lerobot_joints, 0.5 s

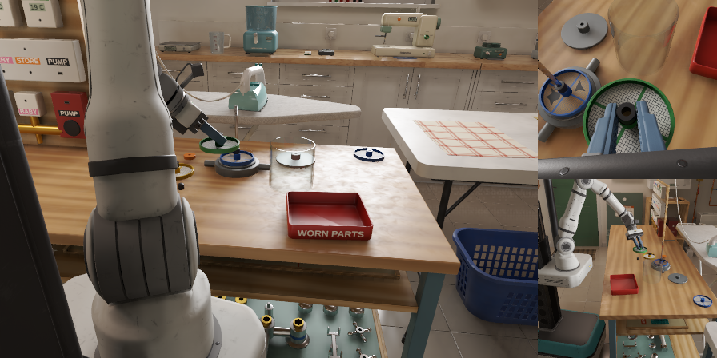R joints -34 17 121 -61 54 -55, 525 125 142, 49 -52 -70, -74 -68 -1, 19. Torso joints 405. Base. Camera -239 -246 431, 86 28 -43, 31 -95 2
{"j1.pos": -34.2, "j2.pos": 17.1, "j3.pos": 120.6, "j4.pos": -61.2, "j5.pos": 53.8, "j6.pos": -54.8, "grip.pos": 17, "t1.pos": 404.6, "forward.pos": 0.0, "left.pos": 0.0, "turn_left.pos": 0.0}

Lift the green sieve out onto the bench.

{"j1.pos": -35.3, "j2.pos": 27.8, "j3.pos": 126.5, "j4.pos": -72.7, "j5.pos": 47.7, "j6.pos": -35.0, "grip.pos": 0, "t1.pos": 404.7, "forward.pos": 0.0, "left.pos": 0.0, "turn_left.pos": 0.0}
